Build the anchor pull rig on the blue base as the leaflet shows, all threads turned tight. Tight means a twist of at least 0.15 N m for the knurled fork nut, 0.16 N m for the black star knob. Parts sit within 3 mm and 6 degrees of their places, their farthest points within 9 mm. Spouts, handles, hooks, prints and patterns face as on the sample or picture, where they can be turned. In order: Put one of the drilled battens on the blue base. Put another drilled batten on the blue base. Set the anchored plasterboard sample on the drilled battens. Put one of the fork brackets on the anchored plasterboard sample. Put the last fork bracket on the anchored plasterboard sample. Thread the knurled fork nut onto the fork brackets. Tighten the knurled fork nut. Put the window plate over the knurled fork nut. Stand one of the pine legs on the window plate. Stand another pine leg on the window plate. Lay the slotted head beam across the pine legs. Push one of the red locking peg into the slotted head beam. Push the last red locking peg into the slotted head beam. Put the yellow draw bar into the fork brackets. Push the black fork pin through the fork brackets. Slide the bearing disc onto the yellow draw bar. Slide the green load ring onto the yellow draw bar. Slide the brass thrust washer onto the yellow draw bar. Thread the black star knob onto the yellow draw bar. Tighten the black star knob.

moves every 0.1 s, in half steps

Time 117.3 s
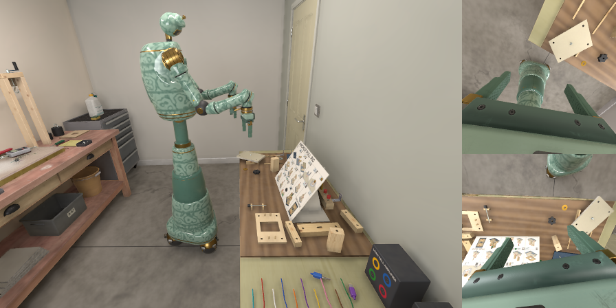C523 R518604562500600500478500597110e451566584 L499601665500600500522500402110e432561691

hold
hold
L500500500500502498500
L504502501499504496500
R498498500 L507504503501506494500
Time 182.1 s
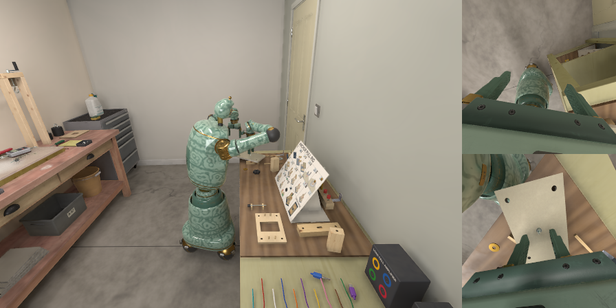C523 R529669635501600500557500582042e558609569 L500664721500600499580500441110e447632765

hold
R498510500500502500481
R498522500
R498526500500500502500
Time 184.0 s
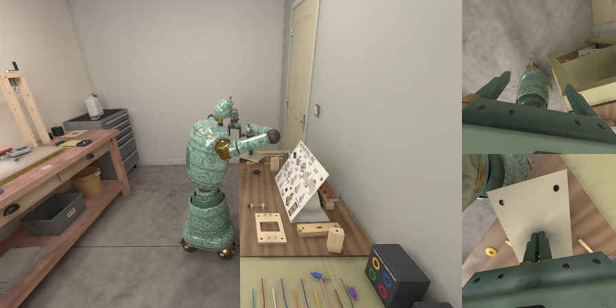C523 R529673636500600500557500582004e559612569 L500664721500600499580500441110e447632765

R508446499500502498500
R523438494500508500500
R557442486500522500500
R590452481500534500500
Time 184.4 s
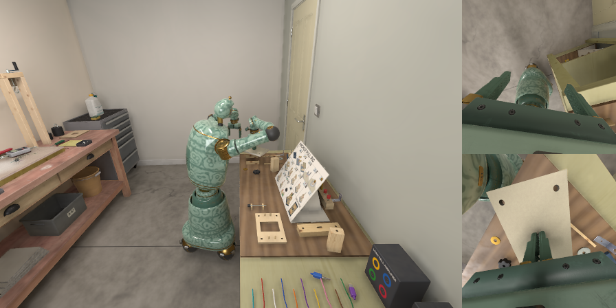C523 R536661634500600500564500577004e557606564 L500664722500600499580500441110e447632765

R605460476500538500500
R609464475500540498500
R611468475500542498500
R613474475500542498500
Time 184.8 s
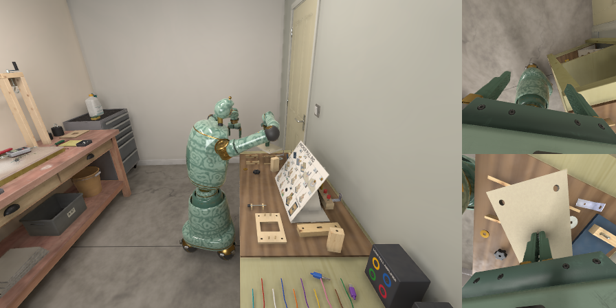C523 R560653629499600500584501554004e554603556 L500664721500600499580500441110e447632765

R615482474500544498500
R617488474500544498500
R617496472500542498500
R617502474500542498500
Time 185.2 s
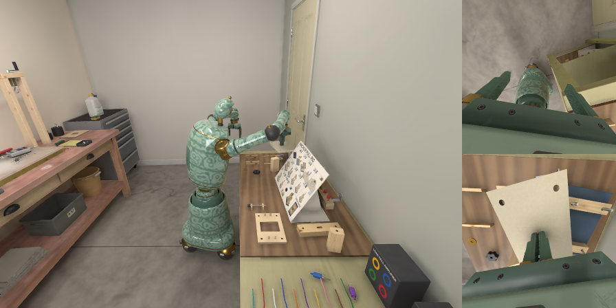C523 R589651623499600500598501520004e555603558 L500664721500600500580500441110e447632765

R617508474500544498500
R615514474499544496500
R602524477499538496500
R582532482498530498500
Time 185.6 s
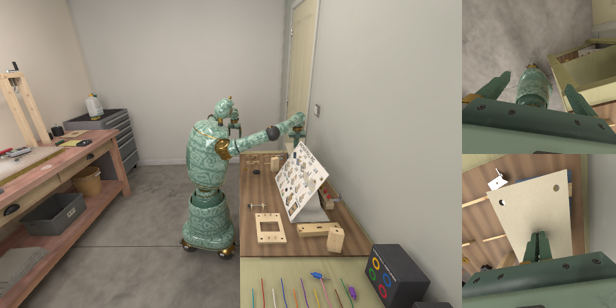C523 R612655618499600500599501489004e557607568 L500664721500600500580500441110e447632765

R547538490498516498500
R514536498
R500522498
hold
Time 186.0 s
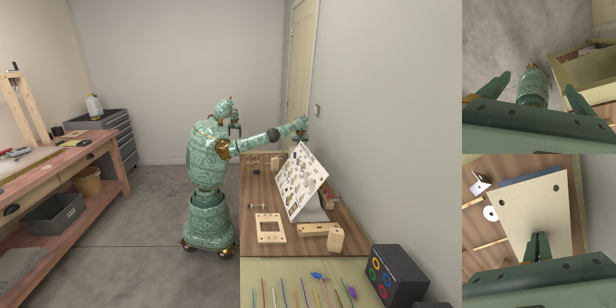C523 R616661617500600500599500485004e559612572 L500664721500600500580500441110e447632765

hold
hold
hold
R500500500500502500500
R500504500
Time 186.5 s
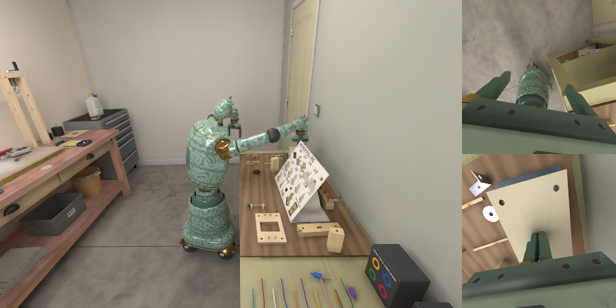C523 R616662617500600500599500484004e559612573 L500664721500600499580500441110e447632765

R498504500500502500500
R498504500
R498504500
R498506498
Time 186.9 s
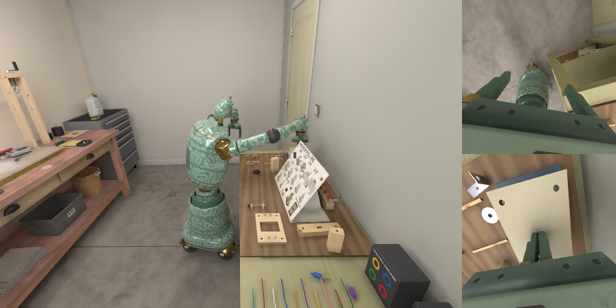C523 R616663617500600500599500484004e559613572 L500664721500600499580500441110e447632765

R498506498
R500504500
hold
hold
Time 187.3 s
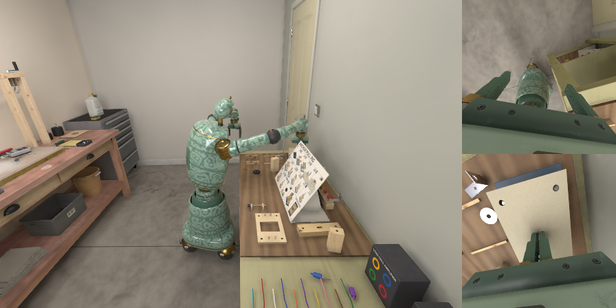C523 R617665617500600500599500483004e559614572 L500664721500600499580500441110e447632765

R498496498
hold
R498500500
R500510500
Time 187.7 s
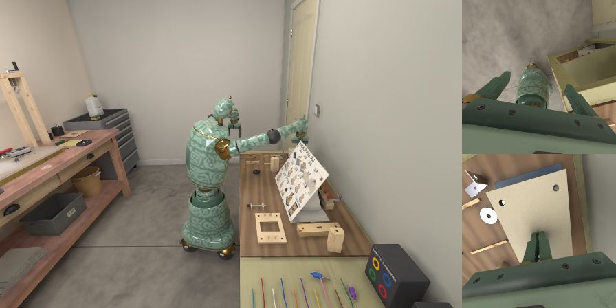C523 R616665617500600500599500484004e559614572 L500664721500600499580500441110e447632765

R500520500
R500522500
R498520500
R498512500
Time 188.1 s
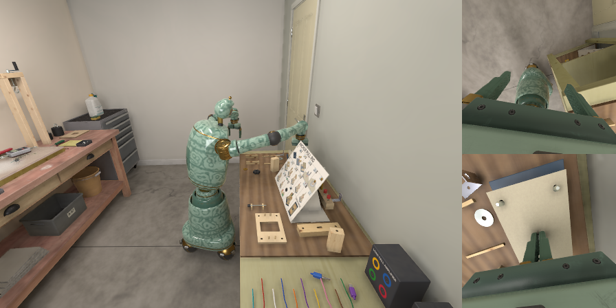C523 R617670617500600500599500483004e560616571 L500664721500600499580500441110e447632765

R498506500
hold
R498502500
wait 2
R498502500500502500513
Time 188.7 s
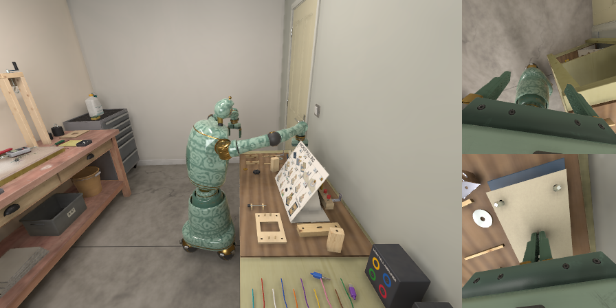C523 R617671617500600500599500484004e560617571 L500664721500600499580500441110e447632765

hold
hold
hold
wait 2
R500492500
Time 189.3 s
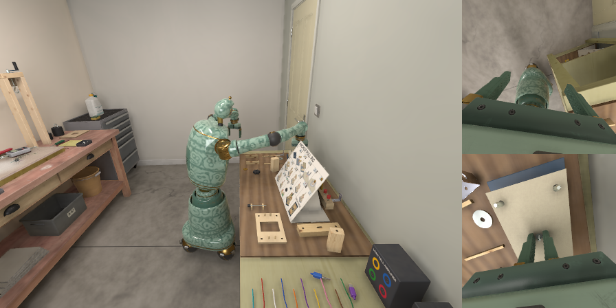C523 R616671617500600500598500483017e560617571 L500664721500600499580500441110e447632765

R500476500
R488462492
R472456480
R451460464
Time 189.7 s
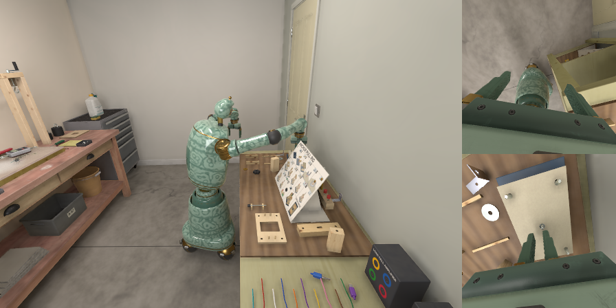C523 R613663614501600500598499483017e559613567 L500664722500600499580500441110e447632765

R431470451e483480401
R424478446e479488402
R431484451e475494415
R445486461
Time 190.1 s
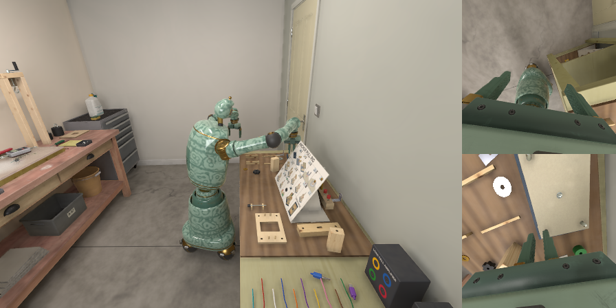C523 R599659604501600500598499483017e554609546 L500664721500600499580500441110e447632765

R461492472
R477496484
hold
hold
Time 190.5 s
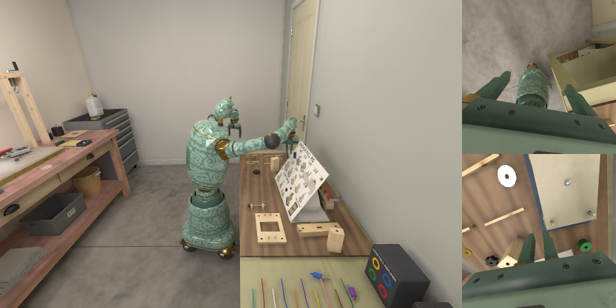C523 R594658600500600500598500483017e552609540 L500664721500600499580500441110e447632765

R498498500
hold
R498496498 L498496500
R498488498e496488503 L498488500e500492500
R498476500e492476503 L498478498e498484498
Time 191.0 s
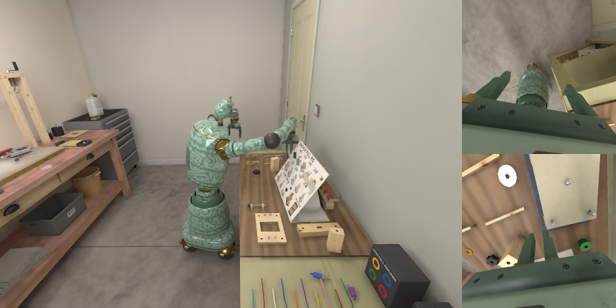C523 R594657600500600500598500483017e552608541 L500663722500600499580500441110e447632765

R498464500500498498500e489466506 L496468499e498474498
R496458499e487458506 L496460499500500498500e497468496
R498454498e487454508 L500452500e504468497
R500454500e487458508 L500454500e506470497
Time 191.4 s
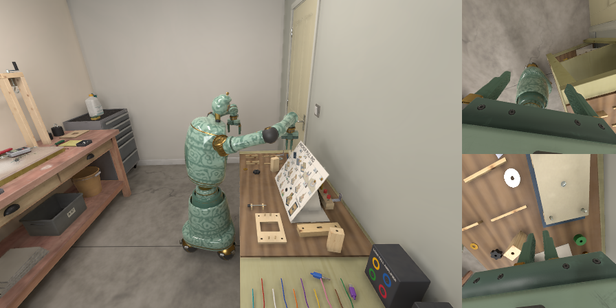C523 R593649600501600500599499483017e549599542 L500656721501600499580499441110e447625765

R500460500e489462508 L500462500e502470498
R498466500e491466506 L498466498e499470496
R498462498e489462506 L498460498e499464496
R498460498e487458506 L500460500e497460496
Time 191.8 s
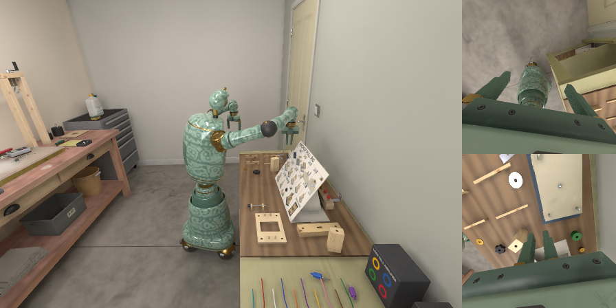C523 R593639600501600500599499483017e546590544 L500646721501600499580499441110e447618764

R498464500e489460508 L500464500e497462496
R500460500e489460508 L498462500e497464496
R500462500e491462508 L498464500e497464496
R500462500e491464508 L500462500e497464496
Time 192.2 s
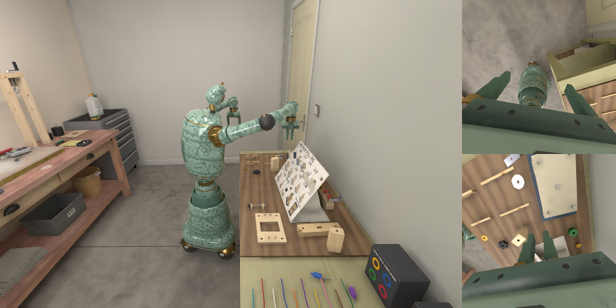C523 R593630600501600500599499483017e544581546 L500637721501600499581499441110e446610763

R500460500e489458508 L500460498e497458496
R500460498e489458508 L500460498e495456497
R500462498e489460508 L500460500e497458496
R500462500e491462508 L500462500e497462496
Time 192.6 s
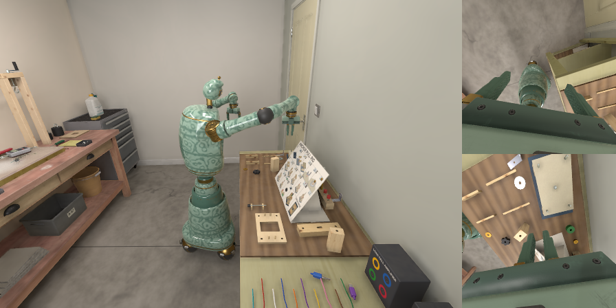C523 R593622600501600499599499483017e542572548 L500629721501600499580499441110e446601762

R500458500e491460508 L500460500e497458496
R498460500e491458510 L498458500e495456497
R498464500e491460510 L498462500e495458497
R500464500e491462510 L500464500e497460496
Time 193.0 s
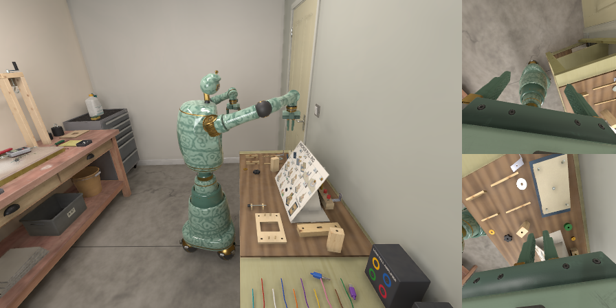C523 R593613600501600499599499483017e540563550 L500620721501600499580499441110e445591762

R502466500e493466507 L500466500e499462496
R500464500e493466509 L500464500e497460496
R498466500e493466509 L500466500500500500500e499462496
R500470500e495470507 L500470500e500466498
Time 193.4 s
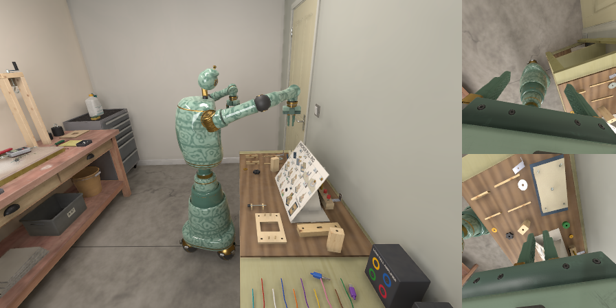C523 R593606600501600499599499483017e538556552 L500612721500600499580499441110e444583761

R502476500e495472507 L500476500e497468496
R500486500e497476505 L500484500e493472497
Le496486499
R500498500
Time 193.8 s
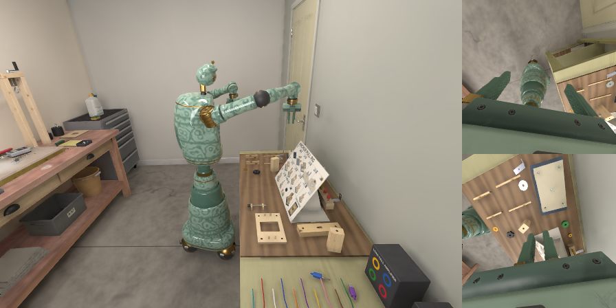C523 R593602600501600499599499483017e538551553 L500609721500600499580499441110e443577760

hold
hold
hold
hold
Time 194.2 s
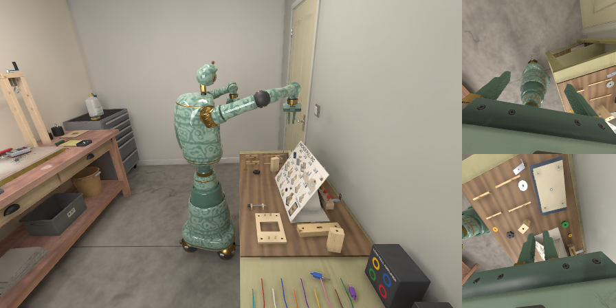C523 R594603600501600499599499483017e538551554 L500609722500600499580499441110e443578761

B500498497
L500498500500500502500 B501496494
R499500496500502502500 L499498496 B502495490
B503493487
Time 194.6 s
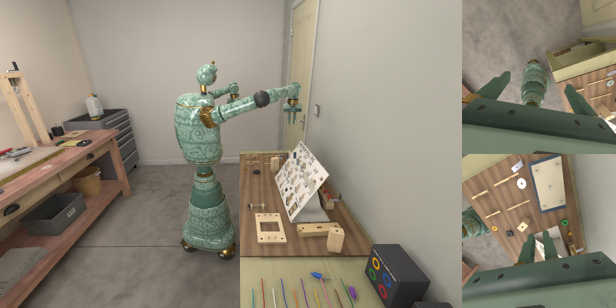C523 R594603596500600499598500481017e537551551 L503609719500600499579500439110e447578759

R500498500500500500500 B503492485
B503492485
R498498498 B503492486
B502493489
